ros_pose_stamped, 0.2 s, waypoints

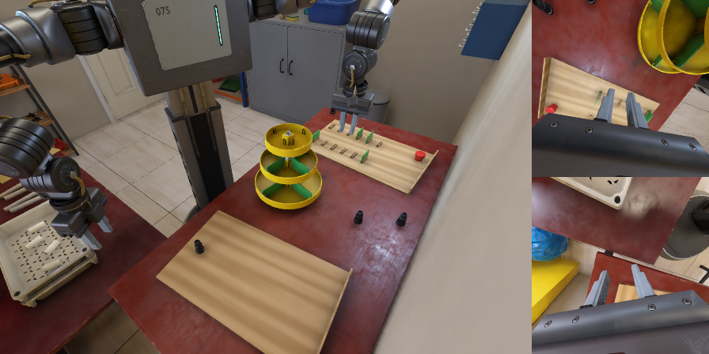R 385 -405 140, 0 0 -100, -81 59 0, 40. L 421 352 203, 0 0 -100, -87 -50 0, 22. Base. Camera 938 -217 679, -65 34 -68, 50 87 -5
right_pose: {position: {x: 0.3846, y: -0.4051, z: 0.1404}, orientation: {x: -0.454, y: 0.891, z: 0.000, w: 0.002}}
right_gripper: {position: 0.0399}
left_pose: {position: {x: 0.4214, y: 0.3525, z: 0.2032}, orientation: {x: 0.866, y: -0.499, z: 0.001, w: 0.002}}
left_gripper: {position: 0.0216}
base: {forward: 0.0000, left: 0.0000, turn_left: 0.000}

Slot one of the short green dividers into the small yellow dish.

right_pose: {position: {x: 0.3844, y: -0.4051, z: 0.1403}, orientation: {x: -0.454, y: 0.891, z: -0.001, w: 0.002}}
left_pose: {position: {x: 0.4199, y: 0.3955, z: 0.1741}, orientation: {x: 0.849, y: -0.529, z: 0.000, w: 0.002}}
base: {forward: -0.0001, left: 0.0001, turn_left: 0.000}
